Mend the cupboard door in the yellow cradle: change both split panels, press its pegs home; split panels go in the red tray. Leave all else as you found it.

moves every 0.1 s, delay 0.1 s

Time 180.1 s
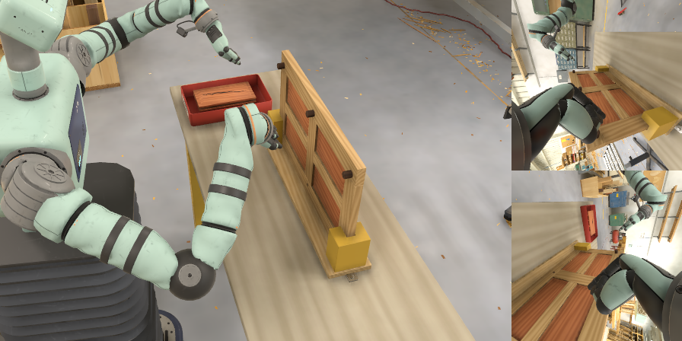C543 R509701481562576518472500596000t518537568i515540604m505537562e466707397 L483701569562576518473500596000t518463567i514460605m505464563e394702609

hold
hold
hold
hold
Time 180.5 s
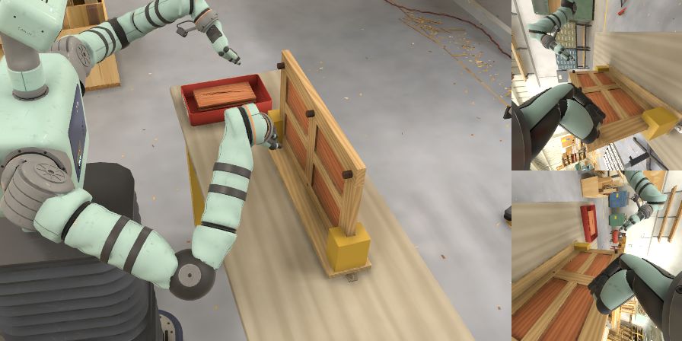C543 R509701481562576518472500596000t518537568i515540604m505537562e466707397 L483701569562576518473500596000t518463567i514460605m505464563e394702609

done
